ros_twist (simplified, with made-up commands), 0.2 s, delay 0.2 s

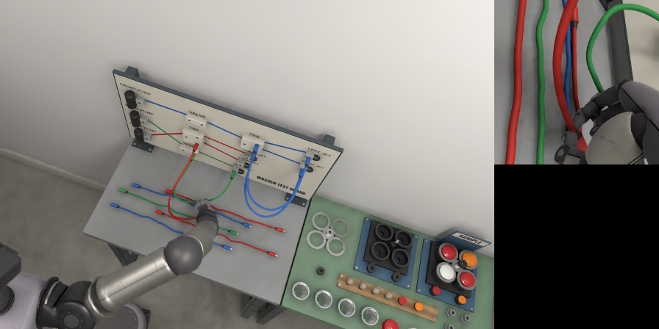R 470 -397 15, 17 -24 -95, 85 53 1, 0, tips 15 30 90, 16 45 92, 5 38 53, -9 35 48. Base. Camera -23 -455 1443, 45 -3 -89, 15 -98 11

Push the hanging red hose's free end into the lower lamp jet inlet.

twist: {linear: {x: -0.185, y: -0.112, z: 0.025}, angular: {x: -0.87, y: 0.17, z: 0.50}}
gripper: {position: 0.000}
thumb: {thumb_x: 0.000, thumb_y: 0.000, thumb_z: 0.000}
index: {index_x: 0.000, index_y: 0.000, index_z: 0.000}
middle: {middle_x: 0.000, middle_y: 0.000, middle_z: 0.000}
ring: {ring_x: 0.000, ring_y: 0.000, ring_z: 0.000}
cmd_vel: {linear: {x: 0.000, y: 0.000}, angular: {z: 0.00}}
